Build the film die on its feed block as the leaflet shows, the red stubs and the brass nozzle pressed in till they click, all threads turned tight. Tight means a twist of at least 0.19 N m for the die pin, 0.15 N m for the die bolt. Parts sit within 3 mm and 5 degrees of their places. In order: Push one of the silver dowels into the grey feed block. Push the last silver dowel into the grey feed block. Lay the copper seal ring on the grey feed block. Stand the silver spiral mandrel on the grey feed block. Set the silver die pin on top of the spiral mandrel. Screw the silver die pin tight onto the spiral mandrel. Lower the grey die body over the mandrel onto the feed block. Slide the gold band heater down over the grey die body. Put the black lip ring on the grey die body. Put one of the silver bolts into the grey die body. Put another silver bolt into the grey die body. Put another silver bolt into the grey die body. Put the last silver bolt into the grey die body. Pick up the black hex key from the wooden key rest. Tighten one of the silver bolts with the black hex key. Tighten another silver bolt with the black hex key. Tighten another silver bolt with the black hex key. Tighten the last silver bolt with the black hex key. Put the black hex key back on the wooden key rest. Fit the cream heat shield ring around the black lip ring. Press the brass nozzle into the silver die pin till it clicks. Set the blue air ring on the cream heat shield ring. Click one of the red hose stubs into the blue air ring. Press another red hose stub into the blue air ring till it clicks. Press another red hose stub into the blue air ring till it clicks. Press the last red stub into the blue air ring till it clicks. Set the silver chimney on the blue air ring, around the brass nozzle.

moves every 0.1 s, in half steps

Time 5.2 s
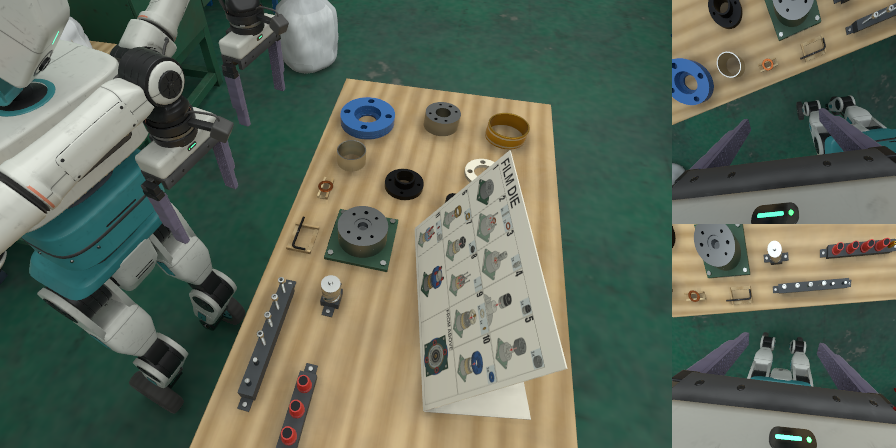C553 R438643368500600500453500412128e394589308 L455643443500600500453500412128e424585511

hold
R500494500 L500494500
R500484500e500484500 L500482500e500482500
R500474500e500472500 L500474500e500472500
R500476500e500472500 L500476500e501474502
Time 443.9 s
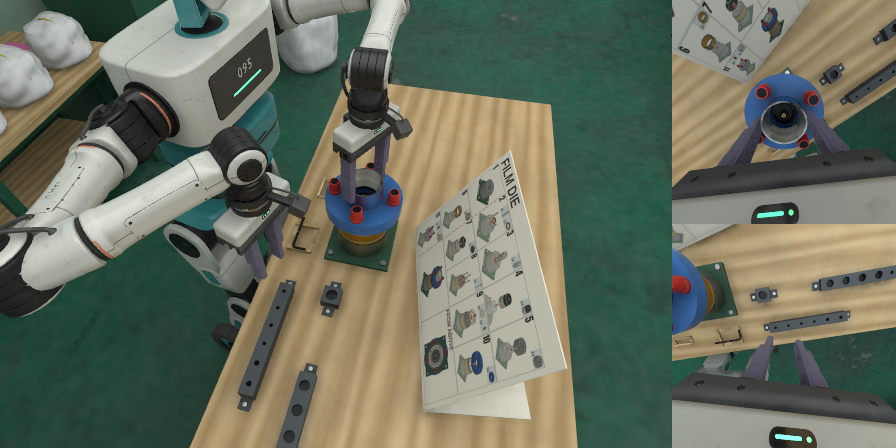C553 R464663351500600500445500416039e399607315 L510660395500600500429500430079e523594469

L496502498
L500502496
L501512497
L500522500
L501522502
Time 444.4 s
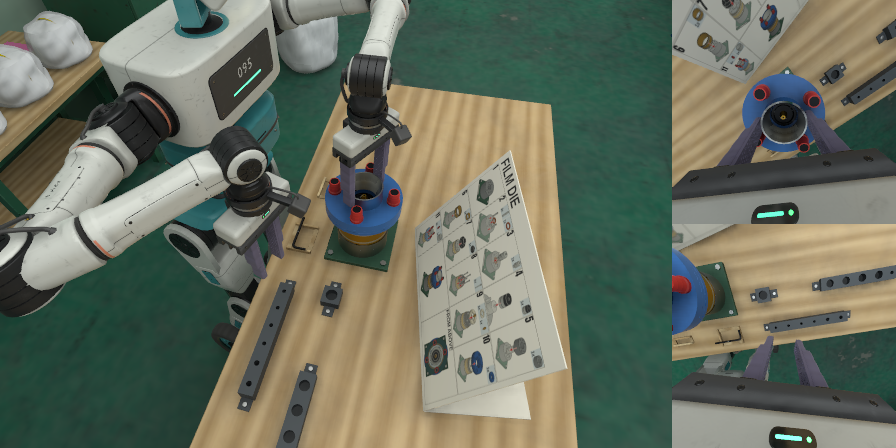C553 R464663351500600500445500416039e399607315 L509663395500600500429500430079e523596468

L501516502
L500510500
hold
hold
L500504500500500500517
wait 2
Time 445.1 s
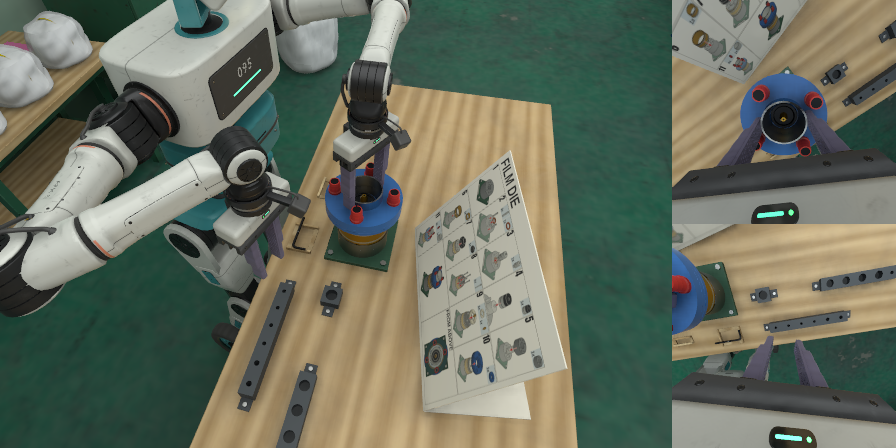C553 R464663351500600500445500416039e399607315 L509665395500600500429500430079e523597469

hold
hold
hold
L500496500
L500478500
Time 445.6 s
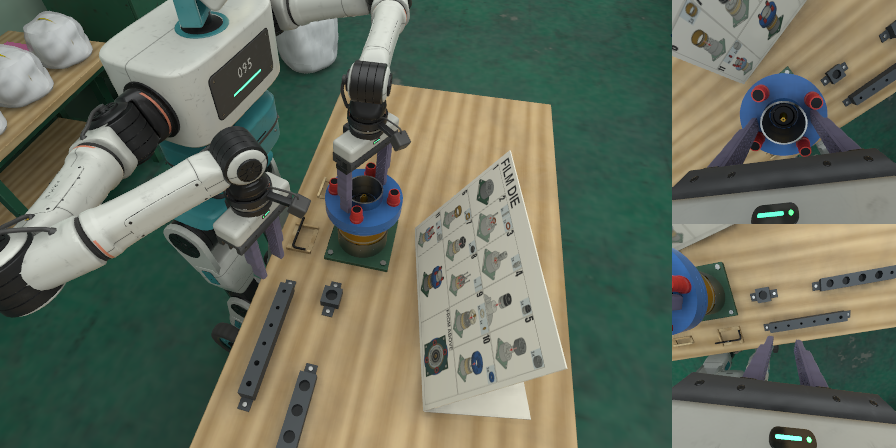C553 R464663351500600500445500416039e399607315 L509665395500600500429500430096e523597469

L501456502
L500442504
L499438510
L500440531e498464527
L498442555
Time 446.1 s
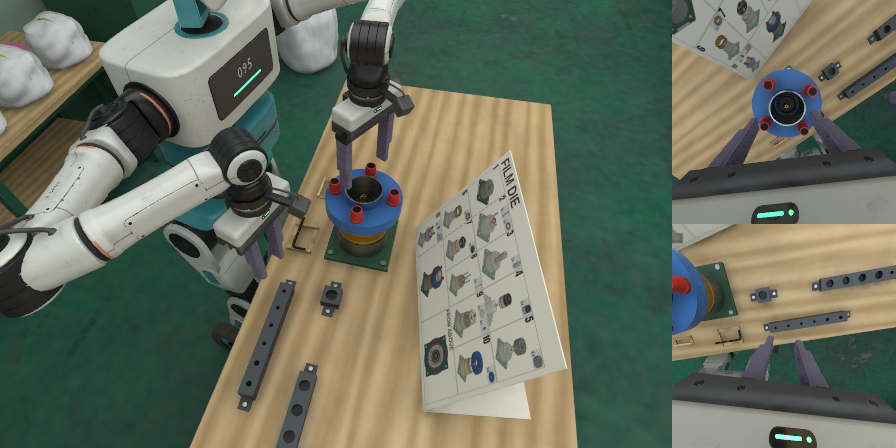C553 R464663351500600500445500416039e399607315 L509651398500600500429500430096e522590472

L498446578
L498450590
L498454594
L497456593
L499460580
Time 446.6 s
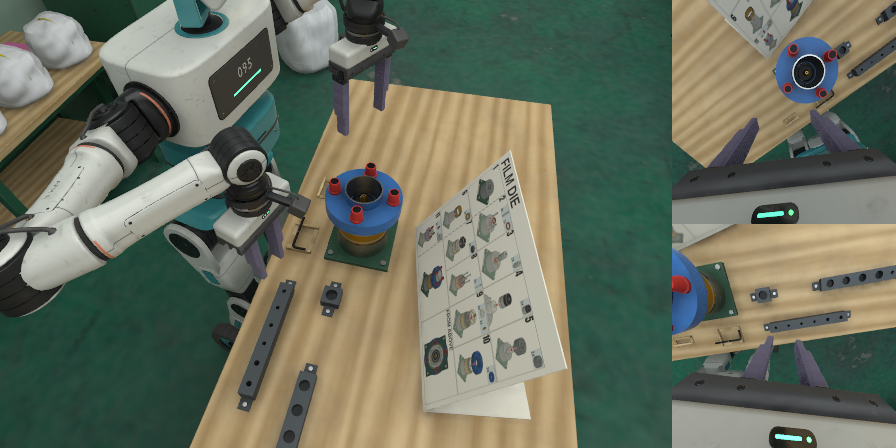C553 R464663351500600501445500416039e399607315 L509636423500600499429499430096e525584494

L499470564e495488554
L500484535
R500500500 L500496512
hold
hold
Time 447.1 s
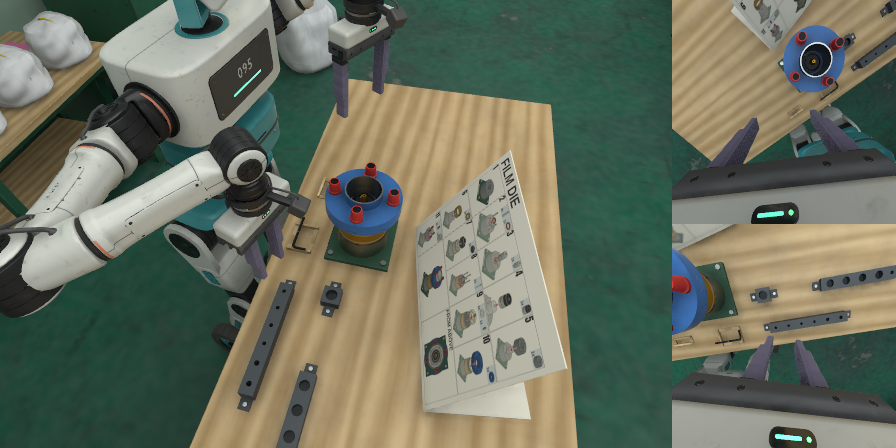C553 R464663351500600500445500416039e399607315 L509633430500600500429499430096e524583502

hold
hold
hold
hold
hold
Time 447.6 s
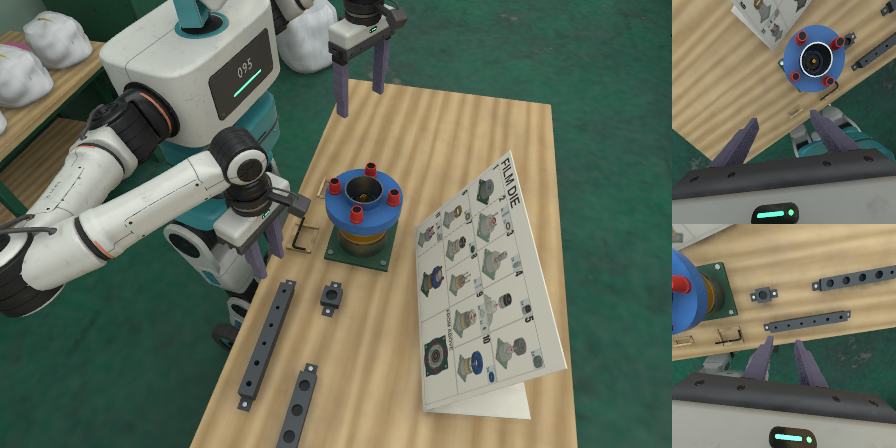C553 R464663351500600500445500416039e399607315 L509634430500600500429500430096e524583501

hold
hold
hold
hold
hold
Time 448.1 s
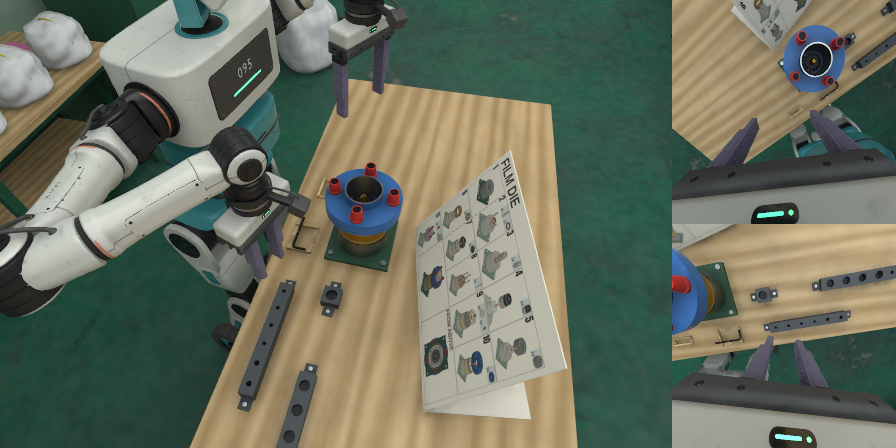C553 R464663351500600500445500416039e399607315 L509634430500600500429500430096e524583501

done
